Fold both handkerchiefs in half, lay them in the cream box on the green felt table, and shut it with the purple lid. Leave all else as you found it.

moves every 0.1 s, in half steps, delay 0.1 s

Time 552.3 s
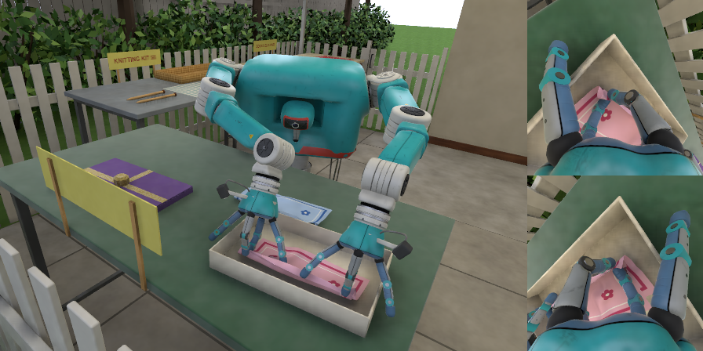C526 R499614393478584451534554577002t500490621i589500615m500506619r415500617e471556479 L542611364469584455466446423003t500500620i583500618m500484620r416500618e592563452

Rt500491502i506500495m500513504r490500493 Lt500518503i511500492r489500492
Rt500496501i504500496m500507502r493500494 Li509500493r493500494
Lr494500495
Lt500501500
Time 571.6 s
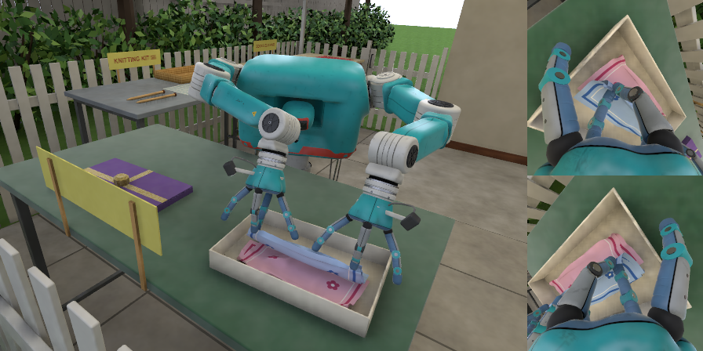C526 R502606398481588457535547581000t500493626i576500622m500504627r415500618e469549479 L546605372472588461464452420000t500505625i576500622m500492625r424500622e605559451

R480534466495500503500 L480534466494500501500
R483524471 L481522471
R487512480 L487512480
R494504491 L494502491
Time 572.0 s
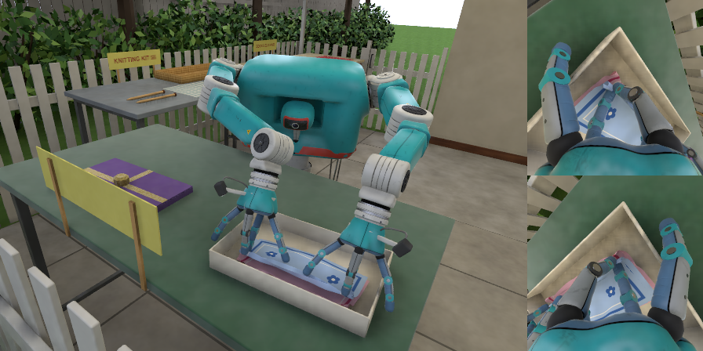C526 R498612391480587455535549580000t500493626i576500622m500504627r415500618e475556479 L542612365471586459464450421000t500505625i576500622m500492625r424500622e589562453

hold
hold
hold
L500498502
hold
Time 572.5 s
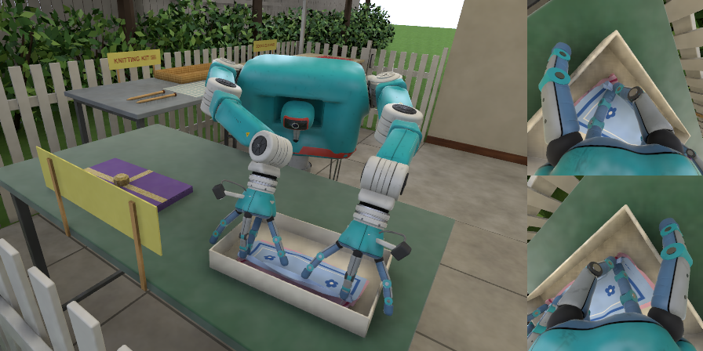C526 R498613391480587455535550580000t500493626i576500622m500504627r415500618e475556479 L542612365471586459464450421000t500505625i576500622m500492625r424500622e587562453

R500494502
hold
hold
hold
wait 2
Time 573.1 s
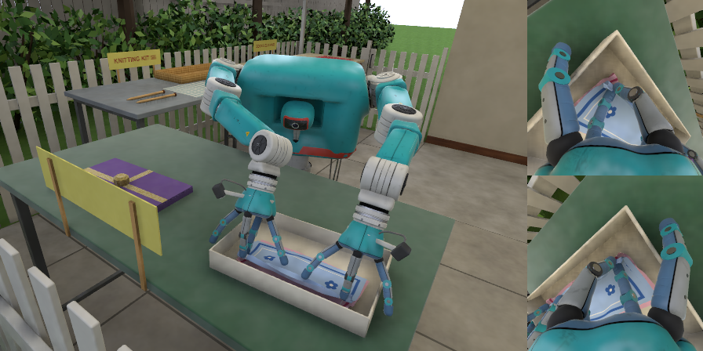C526 R498612391480587455535550580000t500493626i576500622m500504627r415500618e475556479 L542612365471586459464450421000t500505625i576500622m500492625r424500622e587562453

hold
Rt500515491i501500500m500482490r499500499 Lt500488493i501500499m500518490r499500500
Rt500506495i508500496m500494495r495500496 Lt500497496i509500495m500508494r491500496
Rt500493497i513500493m500508497r494500496 Lt500508498i512500493m500496497r486500492
Rt500488498i515500491m500516498r492500494 Lt500513499i516500490m500490498r484500489
Rt500488498i513500491m500515496r492500493 Lt500514500i513500491m500488499r487500490
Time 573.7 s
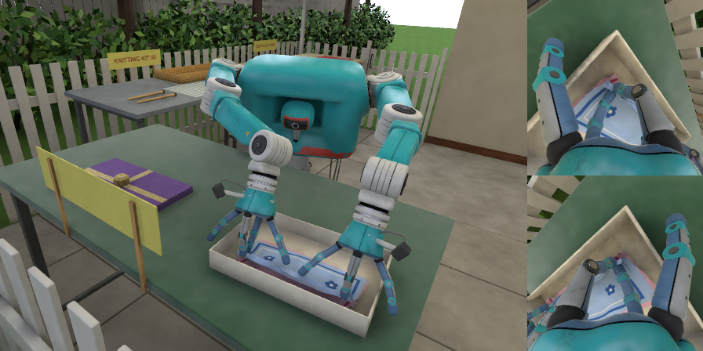C526 R498612391480587455535550580007t500488623i587500616m500508624r410500614e475556479 L542612365471586459464450421008t500511623i586500616m500490622r412500615e587562453

Rt500494500i509500493m500510499 Lt500508501i510500493m500492501
Rr496500496 Lt500502500i505500496
Ri503500497
Rt500501500 Lr499500499
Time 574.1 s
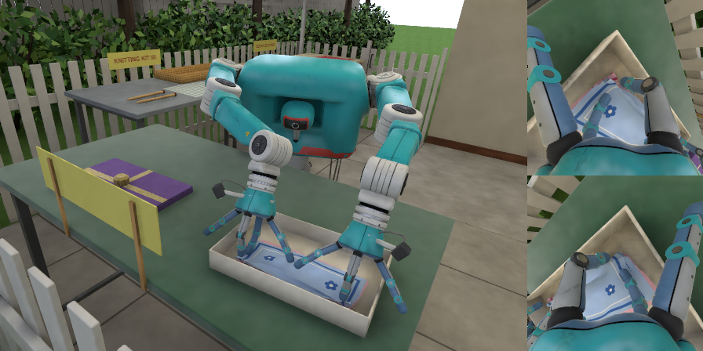C526 R498612391480587455535550580023t500482623i595500609m500518623r404500609e475556479 L542612365471586459464450421023t500518623i595500609m500482623r405500609e587562453

hold
Ri503500498
hold
Ri502500498
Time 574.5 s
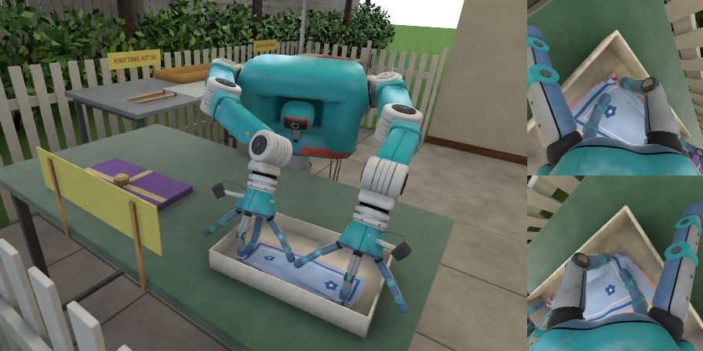C526 R498612391480587455535550580022t500482623i596500609m500518623r404500608e475556479 L542612365471586459464450421023t500518623i596500609m500482623r404500608e587562453

hold
hold
hold
L498496500
hold
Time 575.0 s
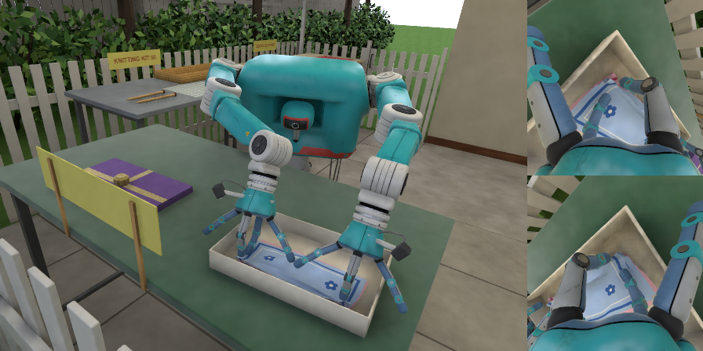C526 R498612391480587455535550580022t500482623i596500608m500518623r404500608e475556479 L542612365471586459464450421023t500518623i596500609m500482623r404500608e586562454

hold
hold
R500484500496500501500 L502484502497498503500
R498472500495500503500 L503474503495500503500
